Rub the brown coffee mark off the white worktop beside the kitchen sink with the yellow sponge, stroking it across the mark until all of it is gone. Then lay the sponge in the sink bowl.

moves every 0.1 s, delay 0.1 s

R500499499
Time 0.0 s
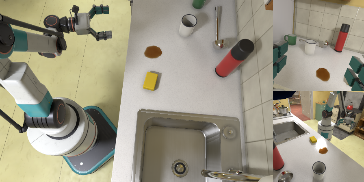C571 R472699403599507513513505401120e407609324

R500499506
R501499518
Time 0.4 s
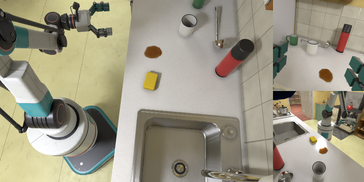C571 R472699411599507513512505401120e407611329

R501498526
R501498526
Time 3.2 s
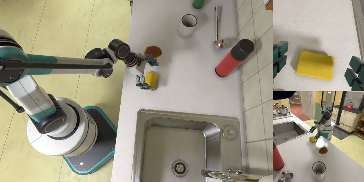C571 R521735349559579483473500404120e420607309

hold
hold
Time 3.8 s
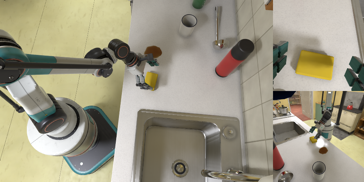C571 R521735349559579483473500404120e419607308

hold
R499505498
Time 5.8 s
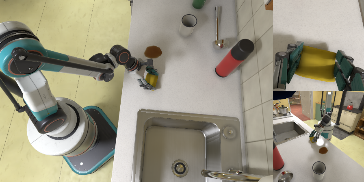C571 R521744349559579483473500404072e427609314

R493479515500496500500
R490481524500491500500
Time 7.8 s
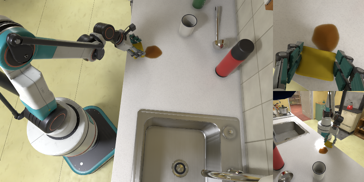C571 R505742393559579515524500403072e423610322

R508513501
R513507503
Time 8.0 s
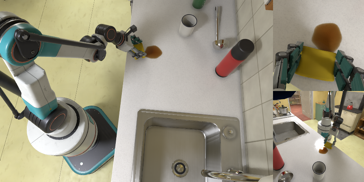C571 R506745394559579515524500403072e426611325

R520502504
R533501507
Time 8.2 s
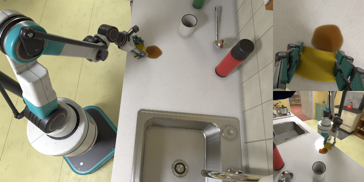C571 R510745395559579515524500403072e428612326

R544500510
R549500512
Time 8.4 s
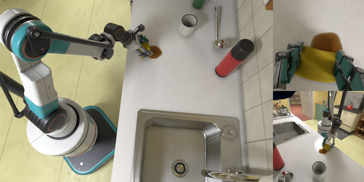C571 R520745397559579515524500403072e433614329

R548499510
R539499499
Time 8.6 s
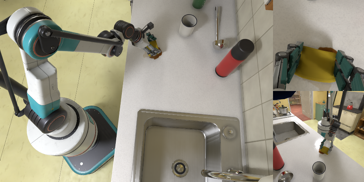C571 R530746400559580515524500403072e438617331

R528499487
R510499478
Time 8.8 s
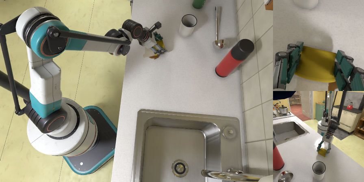C571 R536746398559580515524500403072e440617331

R494499475
R476499478500500499500
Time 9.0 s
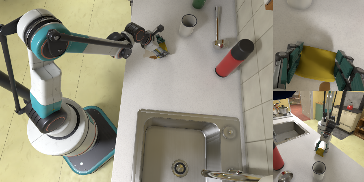C571 R536745393559579515524500403072e439616328

R463499484
R457499487
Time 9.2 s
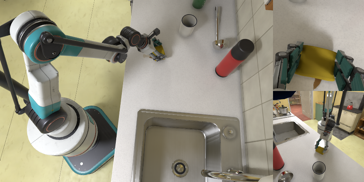C571 R528745389560579515525500403072e435614326

R458500490
R466500498
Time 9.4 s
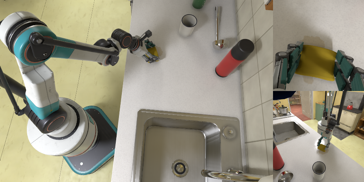C571 R519745387560579515524500403072e431612324

R476500506
R492500514
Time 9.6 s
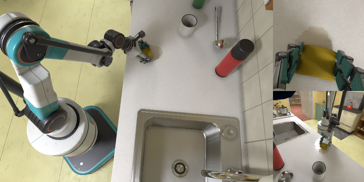C571 R513745389560579515524500403072e428612324

R508499518
R525499516
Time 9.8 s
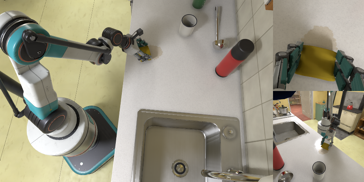C571 R515745393560579515524499403072e430613326

R537500512
R543500510
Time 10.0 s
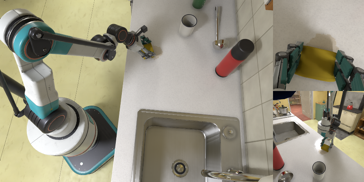C571 R522745396559579515524500403072e434614329

R542499509
R534499503
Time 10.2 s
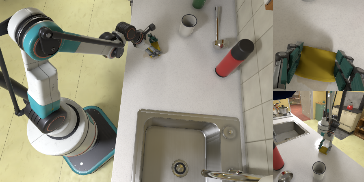C571 R532746398559579515524500403072e438616331

R522499495
R505499488
